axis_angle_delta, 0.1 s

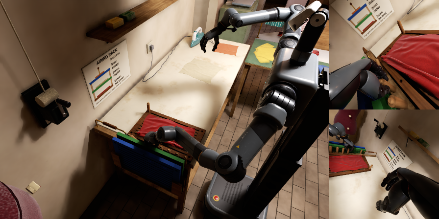R 500 -258 1261, 0 0 -100, 81 58 0, 40, tips 17 19 124, 26 75 125, 6 75 125, -15 75 121. L 569 329 915, -1 0 -100, -98 17 1, 10, tips 17 -34 123, 25 -61 124, 6 -60 124, -13 -40 62. Base. Camera 169 935 1885, 35 -64 -69, -88 -48 0

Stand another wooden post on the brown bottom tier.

right position: 0.0 0.0 0.0; gripper: 4.0; thumb: 0.0 0.0 0.0; index: 0.0 0.0 0.0; ring: 0.0 0.0 0.0
left position: 0.0 0.0 0.0; gripper: 0.0; thumb: 0.3 -2.5 -1.0; index: -0.1 1.4 -0.5; middle: 0.0 1.3 -0.6; ring: 0.0 0.0 -0.3
base: 0.0 0.0 0.0
